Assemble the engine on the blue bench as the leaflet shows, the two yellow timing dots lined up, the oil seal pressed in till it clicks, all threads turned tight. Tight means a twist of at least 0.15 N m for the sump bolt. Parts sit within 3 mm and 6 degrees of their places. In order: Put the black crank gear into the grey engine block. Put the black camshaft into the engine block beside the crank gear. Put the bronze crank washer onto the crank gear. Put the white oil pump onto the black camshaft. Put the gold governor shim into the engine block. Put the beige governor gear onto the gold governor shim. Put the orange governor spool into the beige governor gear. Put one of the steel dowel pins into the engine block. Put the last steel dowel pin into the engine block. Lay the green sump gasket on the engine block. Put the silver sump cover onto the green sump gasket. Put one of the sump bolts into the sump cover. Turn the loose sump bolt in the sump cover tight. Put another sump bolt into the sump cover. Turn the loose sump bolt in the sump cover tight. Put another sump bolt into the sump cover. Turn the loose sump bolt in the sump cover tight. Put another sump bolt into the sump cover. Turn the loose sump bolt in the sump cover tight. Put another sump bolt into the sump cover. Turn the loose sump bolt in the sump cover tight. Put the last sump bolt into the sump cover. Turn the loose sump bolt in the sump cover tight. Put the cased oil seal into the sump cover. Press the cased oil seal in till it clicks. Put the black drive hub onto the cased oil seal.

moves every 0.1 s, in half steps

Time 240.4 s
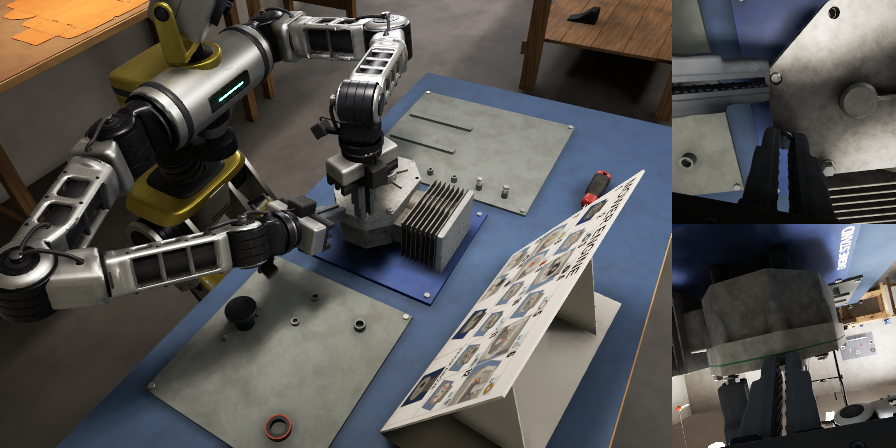C543 R488661434561537569425500566005e388626370 L499659429500600500587500550009e515615499

L502500499499620498500
L502500499500610500500
L502500499500570500500
hold
hold
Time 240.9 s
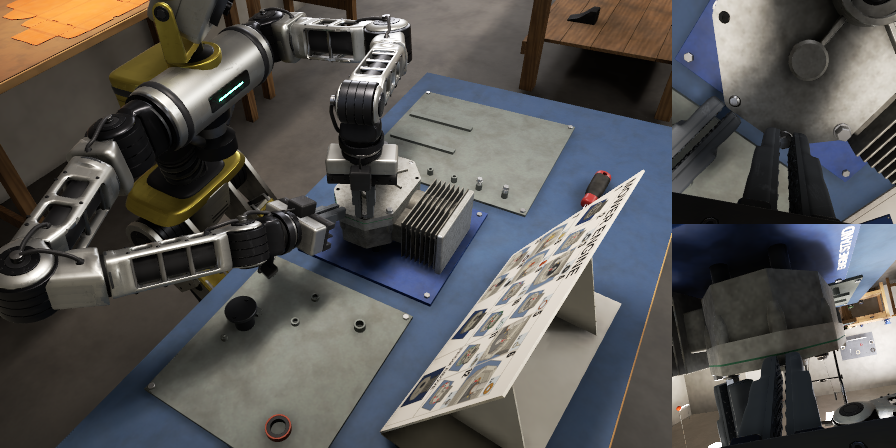C543 R488661434561537569425500566005e388626370 L499659429500600500599500487009e515616498

hold
L502500499498500499510
L502500499498500499507
hold
hold
L501500502501482502500
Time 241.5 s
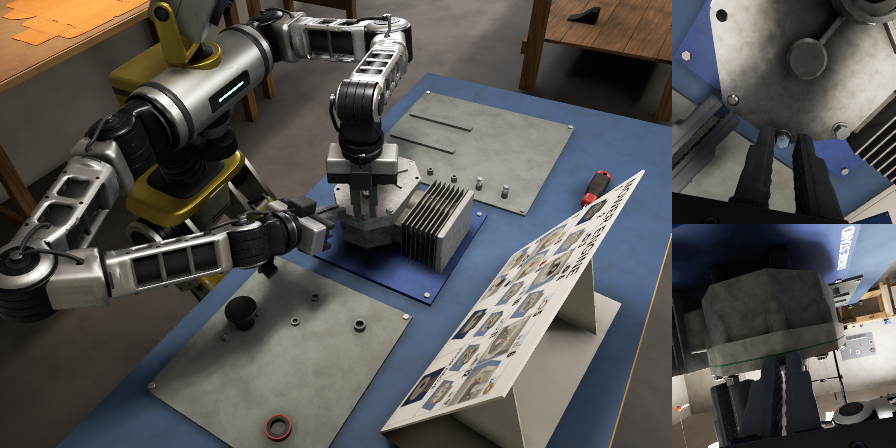C543 R488661434561537570425500566005e388626370 L499659429500600499599500487016e515616499

L501500502501452502500
L500500500500420500500
L500502500500396500500
L500502500501386502500e498486501
L501500502501382502500
